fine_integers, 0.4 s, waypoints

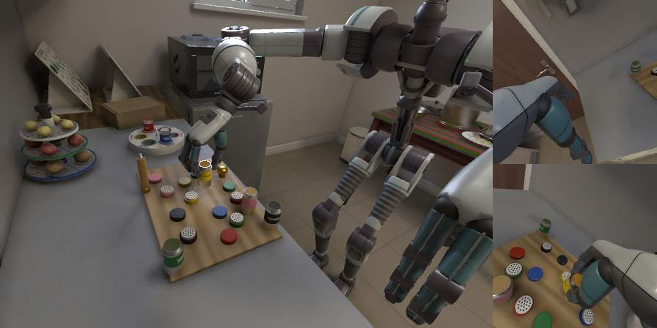R 735 -192 928, 0 0 -100, 100 0 0, 32, tips 21 33 153, 30 86 155, 6 85 153. L 722 319 1078, 0 0 -100, -100 0 0, 119, tips 22 14 152, 30 -130 154, 6 -130 154. Base. Camera 1030 312 1311, -56 -63 -53, -78 61 10
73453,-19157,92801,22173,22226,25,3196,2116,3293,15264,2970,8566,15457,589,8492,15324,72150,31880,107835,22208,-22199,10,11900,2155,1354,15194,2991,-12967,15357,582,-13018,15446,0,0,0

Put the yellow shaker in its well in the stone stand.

75479,-29857,93394,22693,21710,6,1722,2430,5934,14500,2890,6531,14898,613,7826,15102,72133,31818,107884,22217,-22207,-12,11900,2155,1354,15194,2991,-12967,15357,582,-13018,15446,6,-18,1
